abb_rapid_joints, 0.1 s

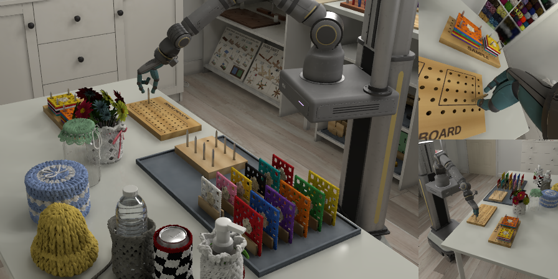R joints 27 50 20 81 -51 19 44, 632 -123 69, 0 0 -100, 95 -30 0, 11, tips 13 23 105, 13 55 106, 5 37 62. Torso joints 484. Base. Camera 904 1726 828, -23 -86 -45, -97 25 1
MoveAbsJ [26.6,49.7,20.3,81.3,-51.1,19.3,43.7], vmax, fine, tool0;
g_MoveTo 10.9;
Set_thumb [12.6,22.6,104.6];
Set_index [12.8,55.1,105.7];
Set_middle [5.1,37.0,62.3];
Set_torso [484.4];
Set_base [0.0,0.0,0.0];

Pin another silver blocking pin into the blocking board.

MoveAbsJ [26.9,49.2,20.8,81.3,-50.8,19.9,43.2], vmax, fine, tool0;
g_MoveTo 11.2;
Set_thumb [12.7,22.1,104.6];
Set_index [12.7,54.4,105.7];
Set_middle [5.0,37.0,61.7];
